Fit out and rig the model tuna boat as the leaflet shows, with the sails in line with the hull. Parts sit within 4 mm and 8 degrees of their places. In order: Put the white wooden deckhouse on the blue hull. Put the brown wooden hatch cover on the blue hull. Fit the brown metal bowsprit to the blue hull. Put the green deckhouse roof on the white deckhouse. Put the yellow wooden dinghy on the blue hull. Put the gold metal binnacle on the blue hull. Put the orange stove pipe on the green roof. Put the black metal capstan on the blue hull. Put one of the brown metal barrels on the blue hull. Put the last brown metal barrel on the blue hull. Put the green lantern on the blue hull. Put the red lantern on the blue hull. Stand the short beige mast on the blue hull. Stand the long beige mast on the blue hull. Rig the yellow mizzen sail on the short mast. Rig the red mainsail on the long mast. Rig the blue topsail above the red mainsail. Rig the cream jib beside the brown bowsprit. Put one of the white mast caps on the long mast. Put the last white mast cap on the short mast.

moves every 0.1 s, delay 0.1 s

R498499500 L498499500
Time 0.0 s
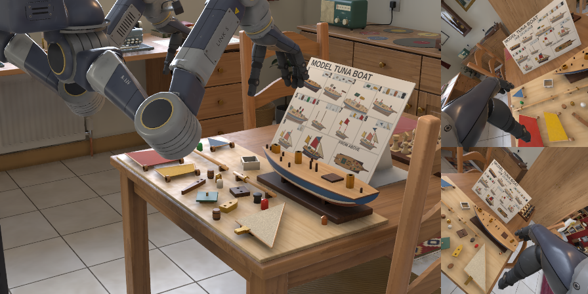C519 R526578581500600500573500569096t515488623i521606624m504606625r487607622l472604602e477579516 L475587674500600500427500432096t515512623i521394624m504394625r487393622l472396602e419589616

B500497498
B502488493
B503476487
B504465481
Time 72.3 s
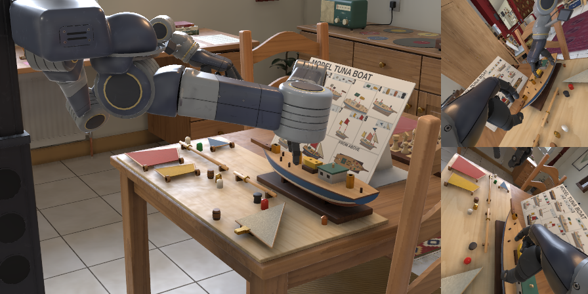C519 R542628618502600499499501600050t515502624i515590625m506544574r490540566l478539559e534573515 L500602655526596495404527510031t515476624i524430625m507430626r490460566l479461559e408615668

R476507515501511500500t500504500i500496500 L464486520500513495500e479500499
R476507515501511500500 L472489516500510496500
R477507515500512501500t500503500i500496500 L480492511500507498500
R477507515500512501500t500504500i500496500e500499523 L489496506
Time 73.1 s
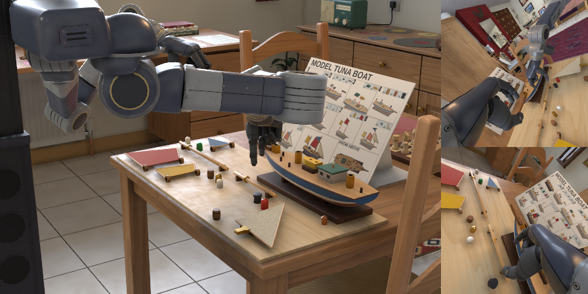C519 R521634632501600499534501594036t515511625i515580626m506544574r490540566l478539559e534572532 L482596665532594489411534530031t515476624i524430625m507430626r490460566l479461559e397616668

R477507515500512500500t500507500i500495500e493507530
R477507515501512500500t500502500e491507531
R476508515501512500500t500507499i500492499m500500498r500500498l501500499e490507530
R476508515500511500500t500504500i500496500m500500501r500500501l501500500
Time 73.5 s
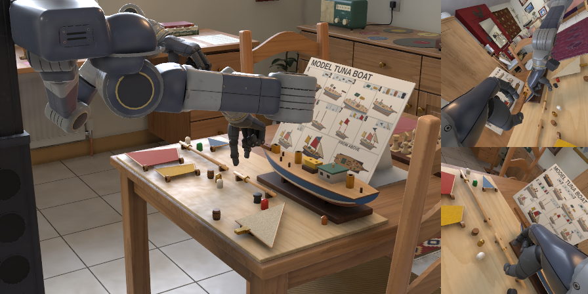C519 R512638639501600499549500587028t515516625i515574626m506544574r490540566l478539559e531575545 L482596665532594489411534530031t515476624i524430625m507430626r490460566l479461559e397616668

R477507515500511500500t500504500i500495500m500500501r500500501
R477507514500511500500t500504500r500500501
R478509513501511500500t500504500
R486513508501507500500t500504500
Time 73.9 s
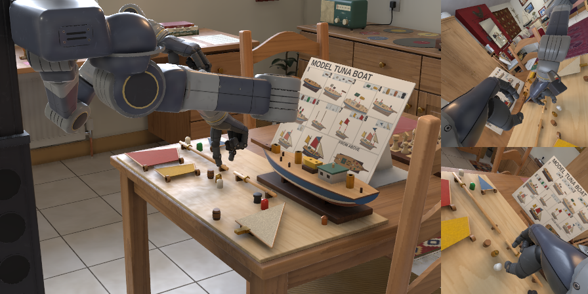C519 R501641646500600499563501577020t515521624i515569626m506543574r490540566l479539559e525579559 L482596665532594489411534530031t515476624i524430625m507430626r490460566l479461559e397616668

R494516503500503500500t499500500i500499500e493506509
R498510500t500505499i500493499m500500499r500500499
Rt500503500i500499500m500501500r500501500
R500500498t500506499i500495499m500500499r500500499
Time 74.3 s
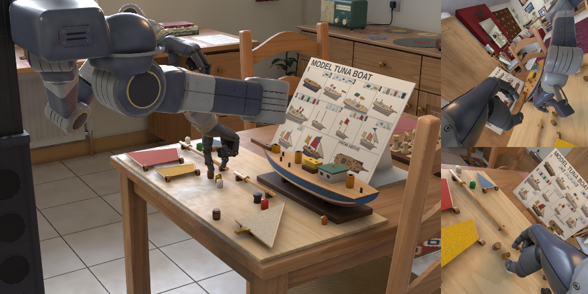C519 R498647649500600499569500573015t515524624i516566625m506543574r490540566l479539559e521582564 L482596665532594489411534530031t515476624i524430625m507430626r490460566l479461559e397616668

Rt499500500i499503500m500500501r500500501
hold
Rt500498501
L500499498
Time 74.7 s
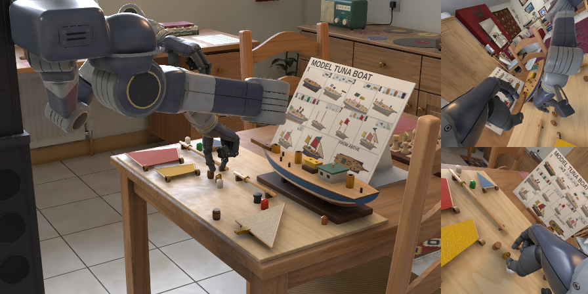C519 R498647649500600499569500573012t515527624i515566625m506543574r490540566l479539559e521582564 L482596665532594489411534530031t515476624i524430625m507430626r490460566l479461559e397616668

R501499498 L501499497
hold
hold
hold
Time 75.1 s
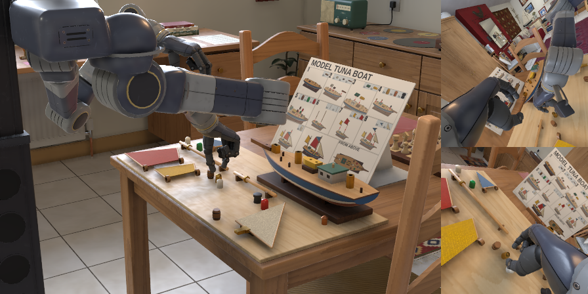C519 R498647649500600499569500573014t515526625i515567625m506544575r490540567l479539559e522582564 L483596665532594489411534530031t515476624i524430625m507430626r490460566l479461559e397616668

R499504499
R499509499t500502500
R499511499t500501500i500499500
R500511499501500500500t500502500i500498500
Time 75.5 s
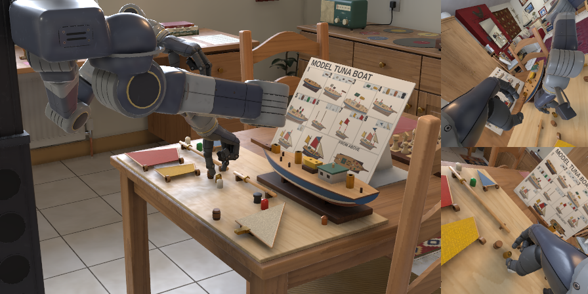C519 R498650649500600499569500573013t515527625i515567625m506544575r490540567l479539559e521583564 L483596665532594489411534530031t515476624i524430625m507430626r490460566l479461559e397616668

R499511499t500505499i500497500m500500499r500500499
R500509499t500501500i500499500
R499505499
Rm500500501
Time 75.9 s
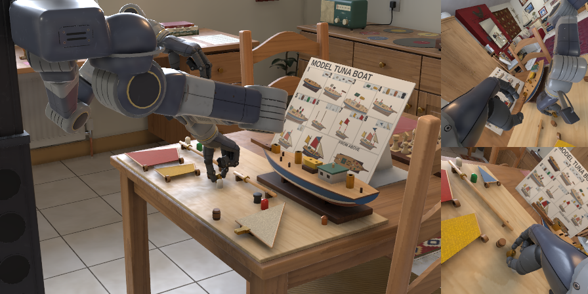C519 R498654649500600500569500573009t515530624i515565625m506543574r490540566l479539559e520586563 L483596665532594489411534530031t515476624i524430625m507430626r490460566l479461559e397616668

hold
Rt500504500i500497500
Rt500506500i500496500
Rt500506500i500496500
Rt500505500i501496500
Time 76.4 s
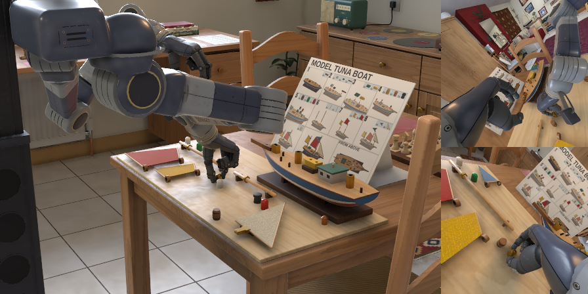C519 R498654649500600500569500573006t515532625i515563625m506543575r490540566l479539559e520586563 L483596665532594489411534530031t515476624i524430625m507430626r490460566l479461559e397616668

Rt500503499i500498499m500500499
Rt500505498i500495498m500500497r500500498l500500498
R500500499r500500497
Rt501507498i501494499m500500497r500500497l500500497
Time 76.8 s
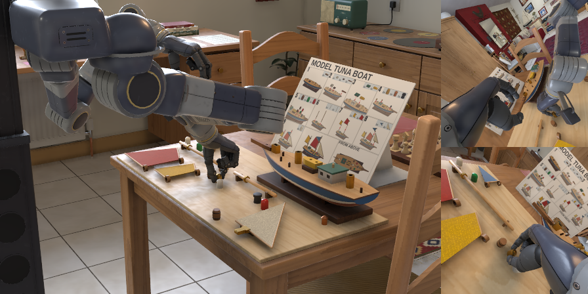C519 R498654649500600500569500573004t515534625i515562625m506544573r490540565l479539559e520586563 L483596665532594489411534530031t515476624i524430625m507430626r490460566l479461559e397616668

Rm500500497r500500497
Rm500500497l500500498
Rm500500497r500501498l500501498
R500498498i501494498m500500497r500501498
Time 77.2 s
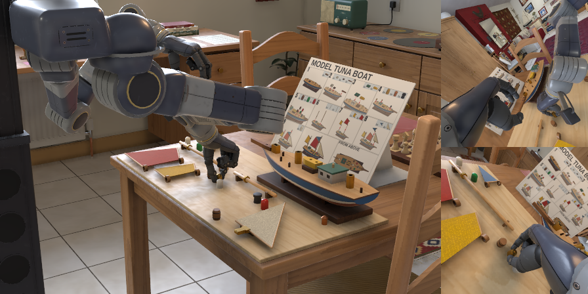C519 R498654649500600500569500573003t515534624i516561626m506544570r490540562l479540556e520586563 L483596665532594489411534530031t515476624i524430625m507430626r490460566l479461559e397616668

R501489498
R504480495r500501499l500500499e506488497
R514480485500499500500e514486484
R525484474500497500500e520488469
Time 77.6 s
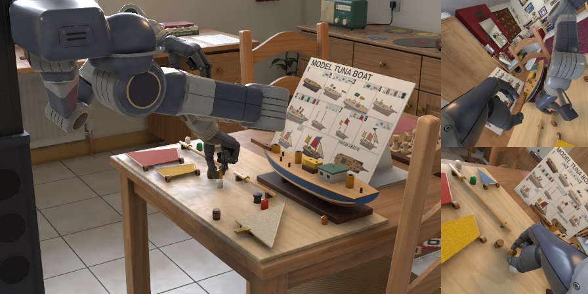C519 R498650648500600500569500573003t515534624i516561625m507544567r490541560l478541554e522584563 L483596665532594489411534530031t515476624i524430625m507430626r490460566l479461559e397616668

R532487466500497500500e522490458
R535488463500497500500e520490453
R535489463500496500500e516490451
R535489463500496500500e512488451
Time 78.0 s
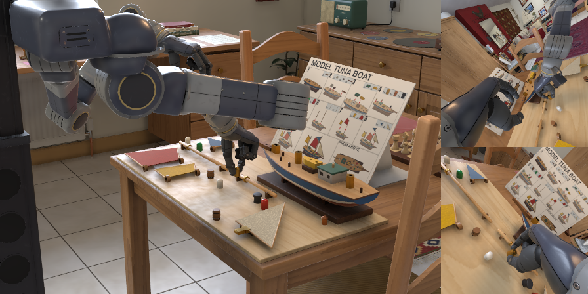C519 R511644635500600500566500576003t515534624i516561625m507544567r490541559l478540554e530579546 L483596665532594489411534530031t515476624i524430625m507430626r490460566l479461559e397616668

R535489463500497500500e509486450
R535489463500497500500e505486451
R536488463500496500500e501485452
R536488463500496500500e497485454
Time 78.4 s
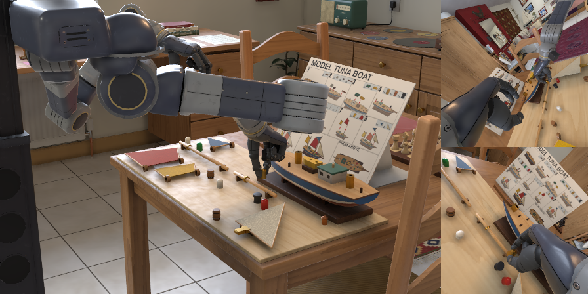C519 R527640619500600500561499579003t515534624i516561625m507544567r490541559l478540554e534573524 L483596665532594489411534530031t515476624i524430625m507430626r490460566l479461559e397616668

R535488463500497500500e494485457
R535489463500497500500e492484460
R535489463499497500500e491483464
R536488464499497500500e489485467 Le501499503
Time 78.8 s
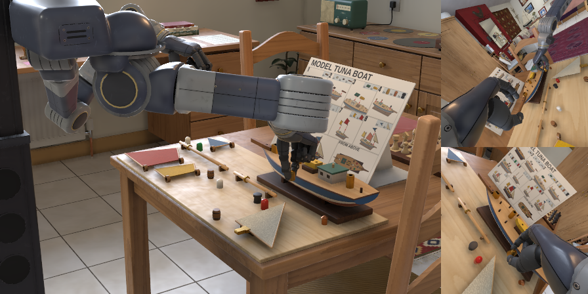C519 R542635603500600500557499582003t515534624i516561625m507544567r490541559l478540554e532567504 L483596665532594489411534530031t515476624i524430625m507430626r490460566l479461559e397616667

R536488464500496500500e488489470 Le499499501
R536489465500496500500e488494474 Le500499500
R538490472500496500500e492501484 Le500500500
R540492483500496500500e499508497
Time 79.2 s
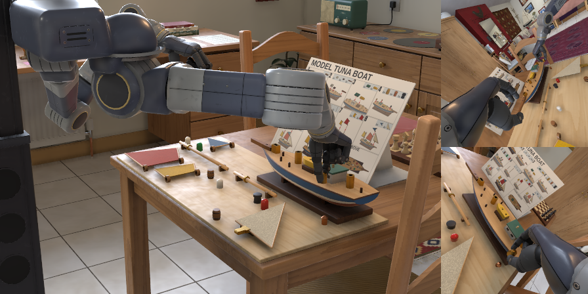C519 R558630588500600500553500585003t515534624i516561625m507544567r490541559l478540554e527562490 L483596665532594489411534530031t515476624i524430625m507430626r490460566l479461559e397615668

R539496500500496500500e507510513 L499500500
R535500513500497500500
R522505513
R509510506
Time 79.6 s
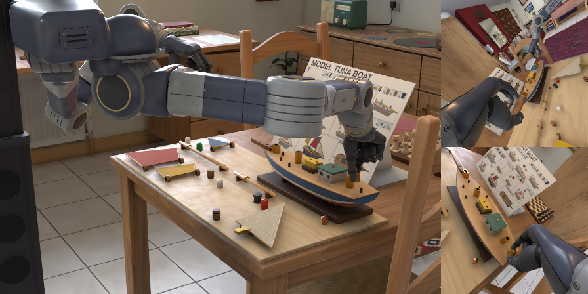C519 R575629586500600500548500588003t515534624i516561625m507544567r490541559l478540554e528566494 L483596665532594489411534530031t515476624i524430625m507430626r490460566l479461559e397616668

R502508501
hold
hold
hold
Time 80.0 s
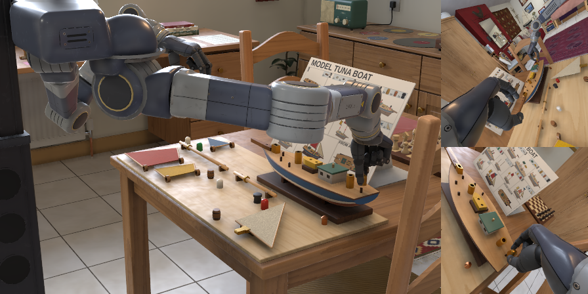C519 R578632588500600500548500588003t515534624i516561625m507544567r490541559l478540554e529568497 L483596665532594489411534530031t515476624i524430625m507430626r490460566l479461559e397616668

hold
hold
R498499500
R498499500500499500500
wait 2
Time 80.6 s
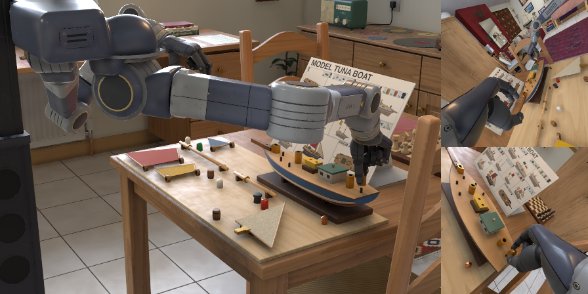C519 R578632588500600500547500588003t515534624i516561625m507544567r490541559l478540554e529568497 L483596665532594489411534530031t515476624i524430625m507430626r490460566l479461559e397616668

R499501500
R499503500
R499505499
R499505499
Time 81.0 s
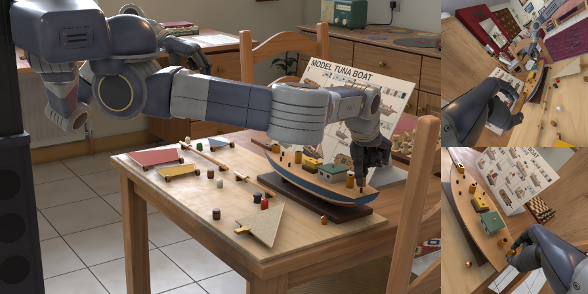C519 R578633588500600500547500588003t515534624i516561625m507544567r490541559l478540554e529569497 L483596665532594489411534530031t515476624i524430625m507430626r490460566l479461559e397616668

R499504499
R499503500
Rt502507499r500500499
R499500500
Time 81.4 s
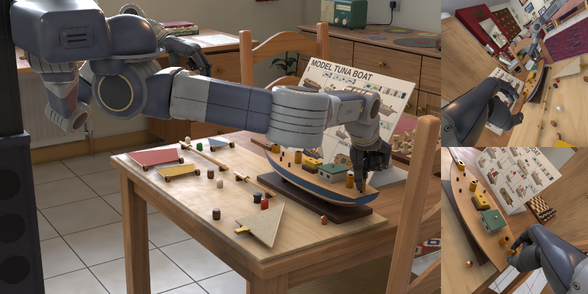C519 R578635588500600500547500588003t515534624i516561625m507544567r490541559l478540554e529570497 L483596665532594489411534530031t515476624i524430625m507430626r490460566l479461559e397616668

hold
hold
R499503500
R499506500t500505498i500496499
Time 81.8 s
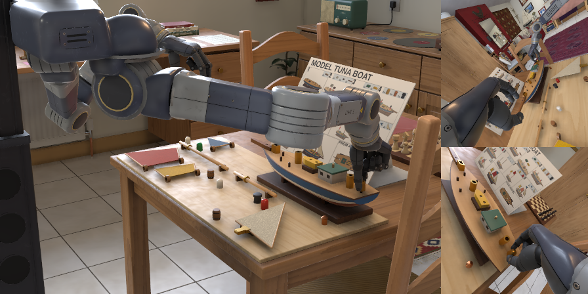C519 R578635588500600500547500588003t516534625i516561625m507544567r490541559l478540553e529570497 L483596665532594489411534530031t515476624i524430625m507430626r490460566l479461559e397616668

R499505500t500502500i500499500
Rt500499500i500501500
Rt500498500i500502500
Rt500497500i500504500
Rt500496500i500505500
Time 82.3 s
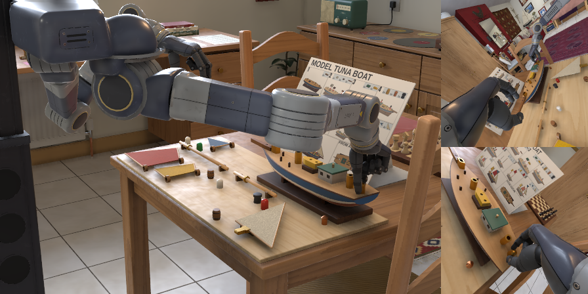C519 R578637588500600500547500588006t516532625i516562625m507544567r490541559l478540553e529572497 L483596665532594489411534530031t515476624i524430625m507430626r490460566l479461559e397616668

Rt500495499i500503500m500500502r500500502l500499502
Rt499497499l501499504
Ri499500500m500500502
Rm500500502r500500502l501500504
